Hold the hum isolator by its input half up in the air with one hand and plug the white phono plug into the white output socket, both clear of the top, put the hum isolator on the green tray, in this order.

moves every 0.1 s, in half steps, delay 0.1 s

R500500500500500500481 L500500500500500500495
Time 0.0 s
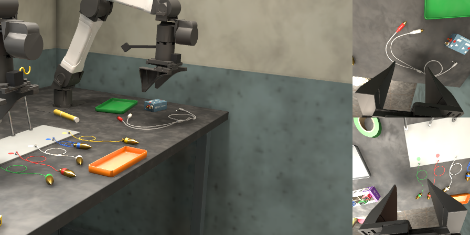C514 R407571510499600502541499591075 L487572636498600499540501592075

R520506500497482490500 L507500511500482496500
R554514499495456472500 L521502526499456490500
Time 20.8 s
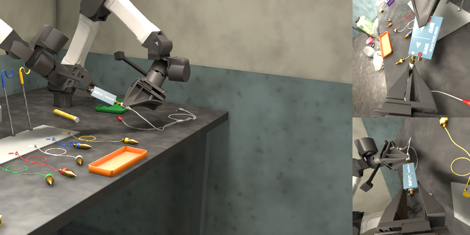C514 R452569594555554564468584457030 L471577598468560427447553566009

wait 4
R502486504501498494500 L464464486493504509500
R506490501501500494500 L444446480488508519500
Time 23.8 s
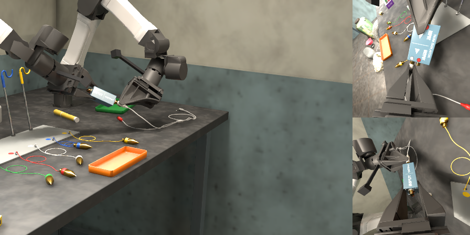C514 R452569594555554564468584457030 L468575597468560427447553567009

L490484499498502500500
L495486509498502502500
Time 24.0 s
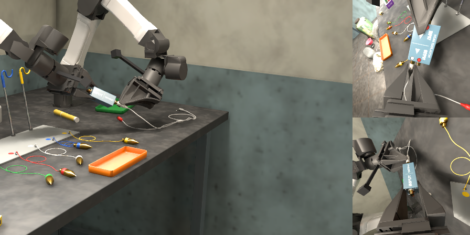C514 R452569594554554564467584457030 L468575597468560427447553567015

R501478506503498492500 L502486518498504504500
L511480527
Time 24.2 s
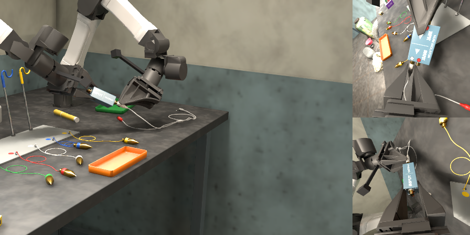C514 R452569594554554564467584457030 L468575598467560427447552567015

L517474530
R502478504 L525478528496500500500
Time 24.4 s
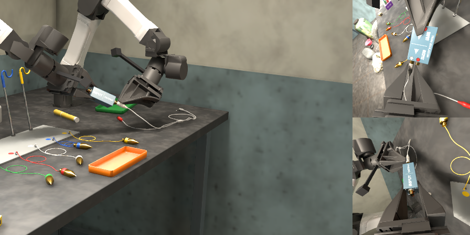C514 R452569595554554564468584457030 L468574599467560428448552567015

L526486521496498500500
hold
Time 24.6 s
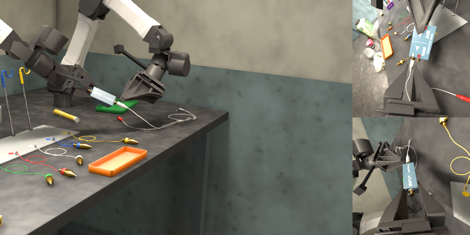C514 R452569595554554564468584457030 L470572601468560427448553567015

hold
L508498501
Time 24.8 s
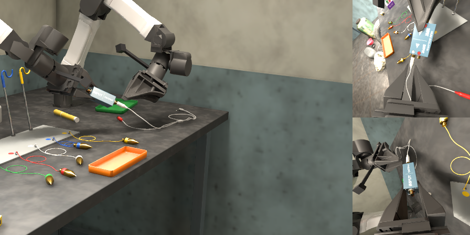C514 R452569595554554564468584457030 L472572603468560427448553567015

hold
L508498499498500502540
L506500501500500504540
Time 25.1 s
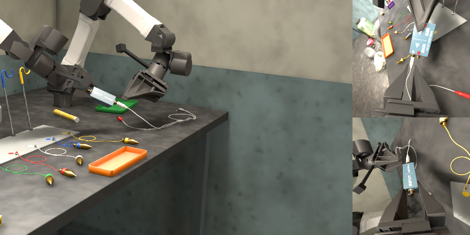C514 R452569595554554564468584457030 L471572603468560427448553567015

L502500504505498506540
L488492503515500505526
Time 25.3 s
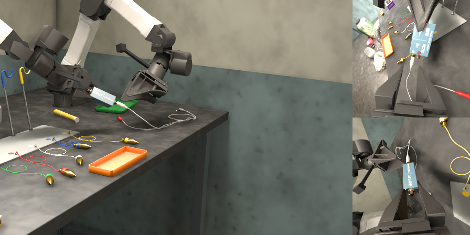C514 R452569595554554564468584457030 L472572603468560427448553567046

L472484501524500504500
L455476493534502503500
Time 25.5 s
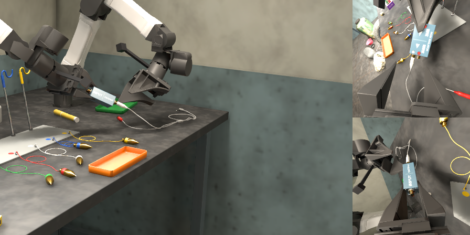C514 R452569594554554564468584457030 L471571603467561427447552567072

L440468484538504502500
L428466479536506500500
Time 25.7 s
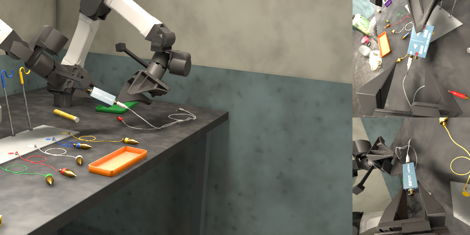C514 R452569594554554564468584457030 L469572603465564431446546570072

L425476477532506503500
L433488477526504499500
